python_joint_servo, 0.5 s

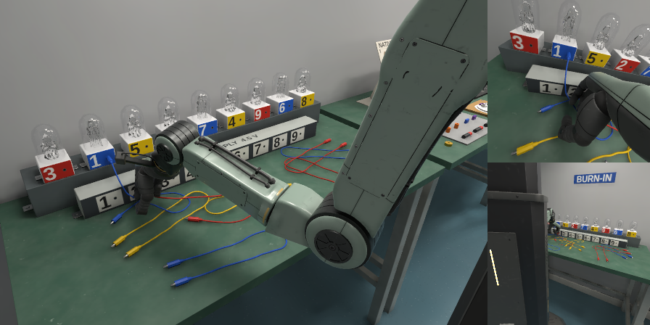R joints 10 5 100 -9 -66 47, 636 -93 33, 24 26 -94, 66 -75 -4, 16, tips 22 32 129, 23 80 130, 8 53 90, -13 48 80. Torso joints 680. Base. Camera 136 427 554, 34 -79 -51, -92 -39 0
arm.servo_j([0.175, 0.087, 1.748, -0.153, -1.160, 0.813])
arm.gripper.move(0.016)
arm.move_thumb(0.022, 0.032, 0.129)
arm.move_index(0.023, 0.080, 0.130)
arm.move_middle(0.008, 0.053, 0.090)
arm.move_ring(-0.013, 0.048, 0.080)
torso.move(0.680)
base.move(0.000, 0.000, 0.000)

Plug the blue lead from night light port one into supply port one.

arm.servo_j([0.007, 0.171, 1.656, -0.471, -1.327, 1.277])
arm.gripper.move(0.009)
arm.move_thumb(0.022, 0.035, 0.128)
arm.move_index(0.024, 0.076, 0.130)
arm.move_ring(-0.013, 0.048, 0.079)
